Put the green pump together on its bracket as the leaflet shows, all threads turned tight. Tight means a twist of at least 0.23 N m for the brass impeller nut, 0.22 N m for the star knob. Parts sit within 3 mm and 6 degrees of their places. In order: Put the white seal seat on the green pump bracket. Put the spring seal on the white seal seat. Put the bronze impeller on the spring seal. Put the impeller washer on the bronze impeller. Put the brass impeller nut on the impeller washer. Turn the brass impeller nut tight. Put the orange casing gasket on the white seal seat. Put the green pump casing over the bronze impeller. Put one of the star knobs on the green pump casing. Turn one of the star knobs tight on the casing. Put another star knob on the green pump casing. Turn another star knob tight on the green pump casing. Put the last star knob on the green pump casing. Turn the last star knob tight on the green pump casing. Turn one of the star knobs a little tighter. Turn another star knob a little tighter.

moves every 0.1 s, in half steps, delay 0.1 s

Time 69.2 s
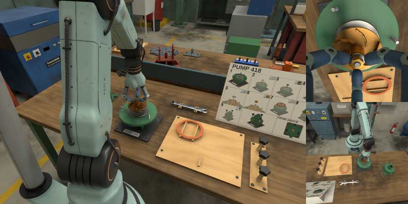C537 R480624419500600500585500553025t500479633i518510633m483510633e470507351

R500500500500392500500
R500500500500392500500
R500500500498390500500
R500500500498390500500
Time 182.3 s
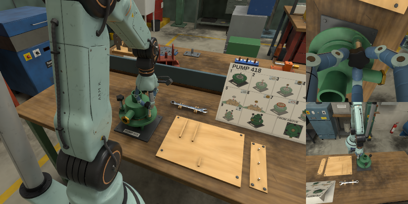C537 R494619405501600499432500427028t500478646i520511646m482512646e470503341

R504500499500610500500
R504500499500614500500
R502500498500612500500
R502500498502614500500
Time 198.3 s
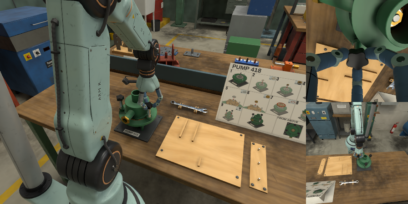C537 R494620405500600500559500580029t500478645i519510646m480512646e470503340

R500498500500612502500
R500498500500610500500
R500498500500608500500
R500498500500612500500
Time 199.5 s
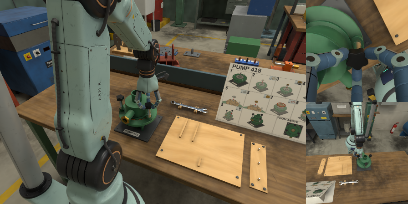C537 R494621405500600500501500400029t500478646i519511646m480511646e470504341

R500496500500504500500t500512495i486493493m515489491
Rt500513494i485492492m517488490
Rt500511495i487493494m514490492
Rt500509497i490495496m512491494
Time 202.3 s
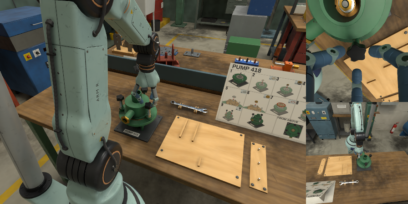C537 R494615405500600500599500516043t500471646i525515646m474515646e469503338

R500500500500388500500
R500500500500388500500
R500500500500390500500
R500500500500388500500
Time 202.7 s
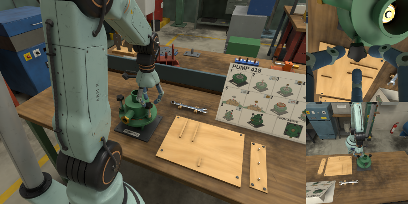C537 R494615405500600500554500584043t500471646i525515646m474515646e469503338

R500502500500386500500
R500516500500386500500
R500530500500394500500
R500524500500430500500
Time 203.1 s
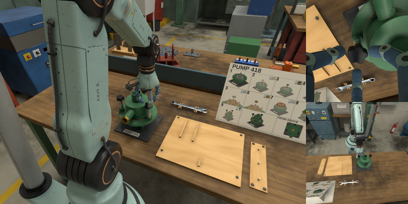C537 R494618405500600500472500596043t500471646i525515646m474515646e470503338

R500510500
R500502500500496500500
R500500500
hold
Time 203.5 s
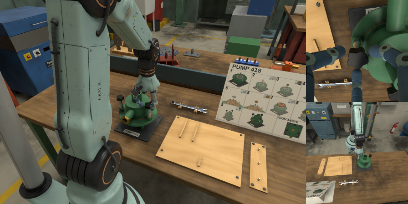C537 R494620405500600500452500588043t500471646i525515646m474515646e470503340

hold
hold
hold
R500502500
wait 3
R498500500500508500500t500503500i496498500m504498500
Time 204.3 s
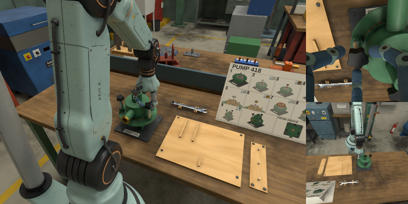C537 R494620405500600500452500588043t500471646i525515646m474515646e470503341

R498500500500516500500
R500500500500512500500t500503500
R500500500500506500500t500503500i496498500m504498500
R500502500500508500500t500503500i497498500m504498500
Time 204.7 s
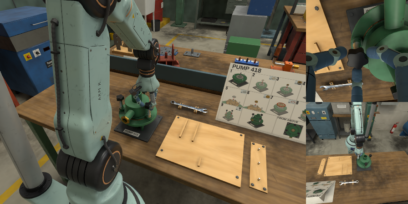C537 R494620405500600500459500591036t500474646i522513646m477513646e470503340

R500500500500516500500t500503500i497498500m501499500
R500500500500534500500t500499501i500499500
R500500500500556500500t500511495i485491492m516491492
R500500500500576500500t500521489i473485483m527484483
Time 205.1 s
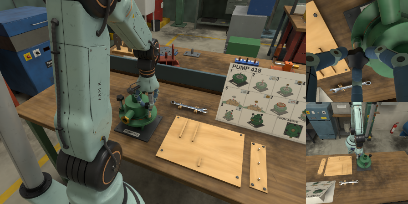C537 R494620405500600500474500596033t500475647i521511647m479512647e470503340

R500500500500590500500t500520491i474488485m524486486
R500500500502594500500t500521489i471488482m526484483
R500498500502596500500t500522488i469487480m528483481
R502498500500598500500t500525486i466485476m531481477
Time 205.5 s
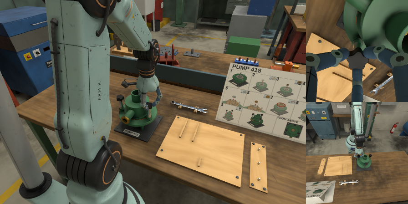C537 R494620405500600500536500593028t500478645i520509645m482511645e470503340

R502498502500596500500t500528484i463484472m534479473
R502498500500596500500t500529483i461483470m535478472
R502498500500592500500
R502498500500576500500i461484471
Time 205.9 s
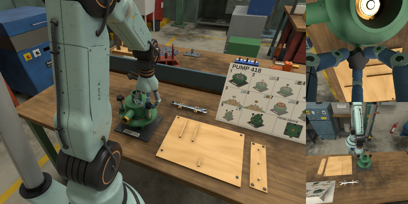C537 R494621405500600500593500536027t500478645i519508645m482511645e470503340

R502498500500558500500
R502498500502550500500
R502498498502550500500
R502498498500550500500
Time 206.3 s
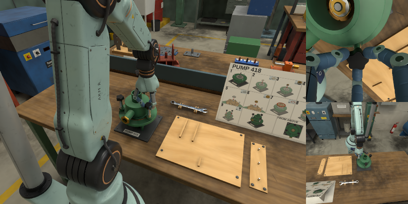C537 R494621405500600500600500491027t500478645i519508645m482511645e470503340

R502498498500548502500i461485471m534477472
R502498498500548502500
R502498498500548500500
R502498498500550500500i460486471
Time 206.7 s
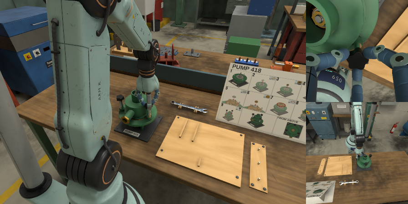C537 R494621405500600500590500456027t500478645i519508645m482511645e470503341

R502498498500550500500
R500498498500548500500
R500498498500548500500
R500498498500550500500
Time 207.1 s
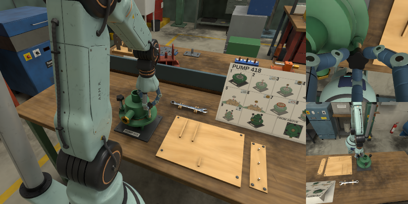C537 R494621405500600500567500426027t500478645i519508645m482511645e470504341

R500498498500546500500i460487471
R500498498500530500500
Ri459488470m533475472
hold
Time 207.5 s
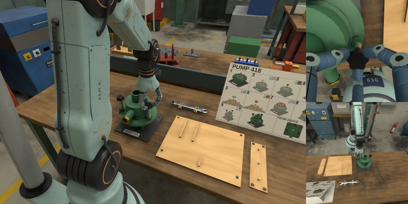C537 R494621405500600500546500411026t500478645i520507645m483512645e470504341

Ri458490470
Rt500522489i466488478m526479481
Rt500508497i488497495m510492495
R500496498t500499500i501500500m499500500
Rt500497500i502502500m497501500
Rt500497500i502502500m497502500
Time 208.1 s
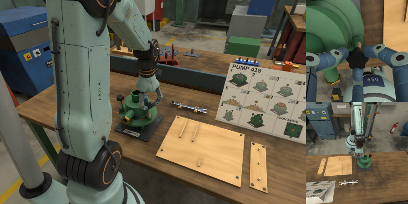C537 R494620405500600500546500411030t500476646i522507646m481513646e470503341

Ri501502500
Rm499501500
Rt500501500i502502500m498501500
R500496500t500499500i502503500m497500500
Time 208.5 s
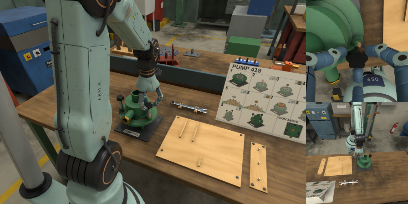C537 R494620405500600500545500411035t500474646i523509646m479515646e470503340

R500474500500494500500t500498501i502504501m497500501
R498450500500480500500t500497501
R489444502500448500500i501502501m498500501
R483448507500416500500i501502500
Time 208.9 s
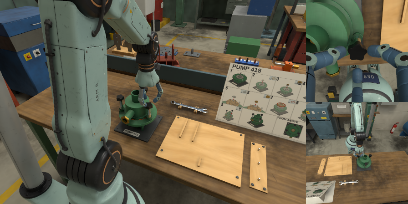C537 R494613405500600500556500417040t500472646i525513647m476515646e469503337

R474462512500404500500t500499500
R467474517500400500500i500501500
R463484518500400500500
R461492518500402500500
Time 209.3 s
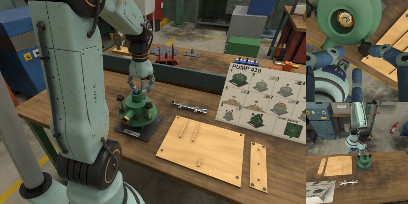C537 R487605408500600500597500475042t500471646i526515647m475515647e467502333

R461500518500398500500
R463502518500400500500
R463502518500400500500
R463504518500400500500
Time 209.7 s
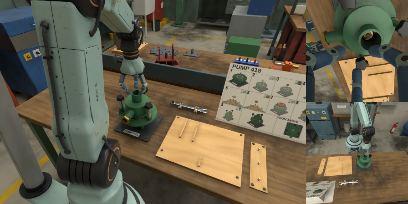C537 R479605412500600500587499550042t500471646i526515647m475515647e467502334

R465504517500402500500
R463504516500402500500
R461504518500400500500
R461506518500400500500
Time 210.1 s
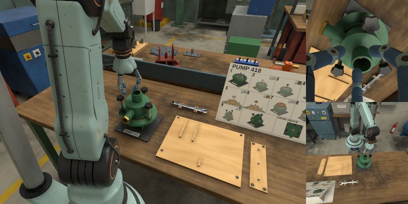C537 R470606416501600500529500596042t500471646i526515647m475515647e467502338

R463514518500402500500
R467522517500402500500
R472536512500402500500
R480546509500408500500
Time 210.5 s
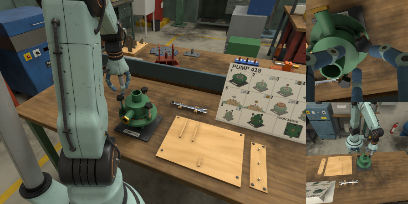C537 R462610420500600500454500589042t500471646i526515647m475515647e466504343

R489552504500436500500
R496548501500466500500
R500530500500488500500
hold
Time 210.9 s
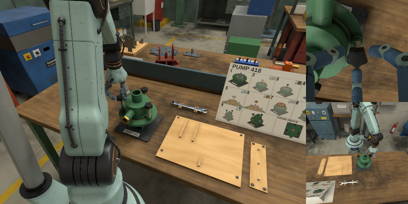C537 R460620420500600500423500563042t500471646i526515647m475515647e465506349

hold
hold
R500498500500478500500t500505500i496498500m505497500
R500498502500458500500
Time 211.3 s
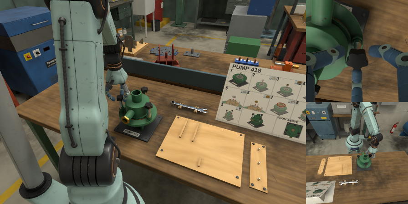C537 R460620420500600500421500562042t500471646i525515647m475515647e465506350

R500500502500470500500i495497500m505497500
R500500500500492500500t500505500i495497500m505497500
R500500498500506500500i499500500m501500500
R500500498500516500500t500502500
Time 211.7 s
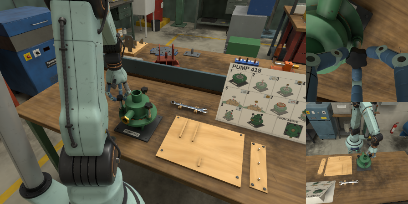C537 R460620421500600500412500547032t500476646i522513647m479512647e465506350

R500500500500536500500t500511495i483490492m518490491
R500500500500556500500t500520489i471483482m530482481
R500500500500574502500t500523488i470483481m531480479
R500500498500586502500t500522488i471484481m529480479
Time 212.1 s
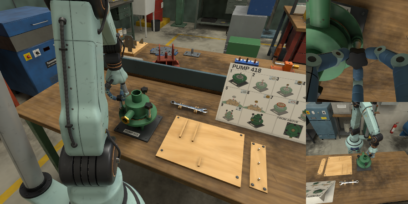C537 R460620421500600500427500568028t500479646i519511646m481513647e465506350

R500500498500588500500t500525486i468483478m531478476
R500500498500588500500t500526485i467482476m532477474
R500500500500588500500t500529483i464480472m535475470
R500498500500588500500t500530481i462479470m536474468
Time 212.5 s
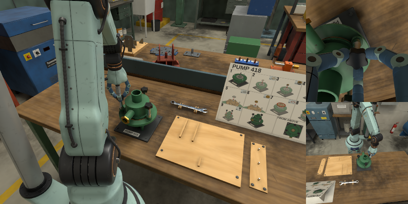C537 R461620421500600500492500600027t500479646i519511646m482513646e466506350

R498498500500588502500
R498498500500586502500
R500498500500572500500
R500498500500554500500
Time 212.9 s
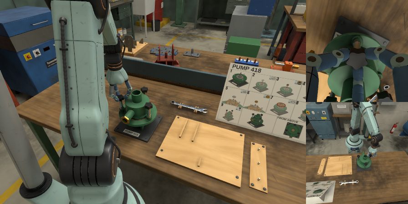C537 R461621420500600500554500584027t500479646i519511646m482513646e466506350

R500498500500548500500
R500498500500548500500i462480470m535473468
R498498500500548500500
R498498500500550500500m534472469
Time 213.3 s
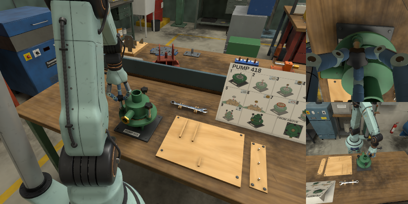C537 R461621420500600500581500559027t500479646i519510646m483513646e465506350

R500498502500548500500
R500498502500548500500
R498498502502548500500
R498498502502550500500i461483470m533471469
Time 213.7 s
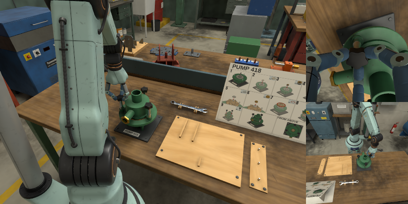C537 R461621420500600500596500527027t500479646i520509646m484513646e465506350

R500498502500550500500
R500498502500548500500i460484470m531469469
R499498504500550500500
R499498504500550500500
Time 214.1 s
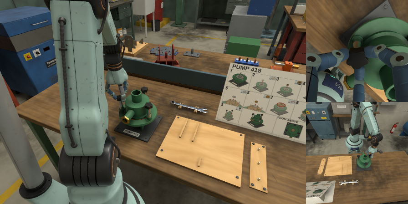C537 R460621420500600500600500492027t500479646i521509646m485514646e465506350

R499498504500550500500i459485470m530468469
R499498504502548500500
R501498504502532500500i458487470m529466469
R501498504500514500500
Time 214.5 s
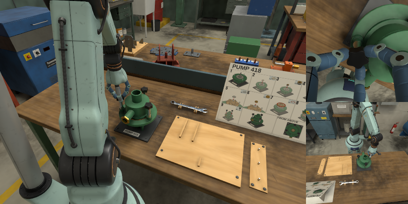C537 R460621420500600500592500460027t500479646i522507646m486515646e465506350

Rt501531481i457489471m527465469
hold
R500500500500500500500t501531481i457490471m527464469
hold
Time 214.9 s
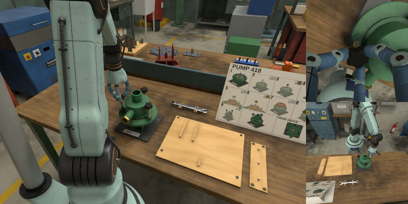C537 R460621420500600500591500458027t500478646i522507646m486515646e465506350

Rt501531481m526463469
hold
R500500500500500500500t501531481i457490471m526462468
Rt501531481
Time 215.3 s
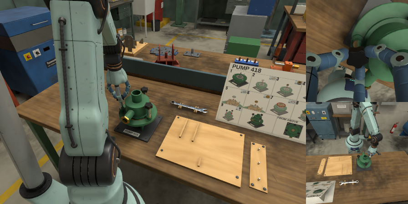C537 R460621420500600500592500460027t500478646i521509646m486514646e465506350

Rt501531480m525462468
Rt501531480m525462468
Rt501530482i460486472m526463469
R500498502500508500500t501516493i479494490m518480486
R499498504500512500500t500500501i500500501m500501500
